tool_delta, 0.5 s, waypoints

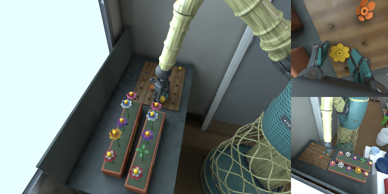R 83 867 694, -1 100 0, 76 0 65, 65. Base. Camera 912, -1 78 63, 100 2 0

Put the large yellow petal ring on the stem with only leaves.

R500500500500500500473 B500500500
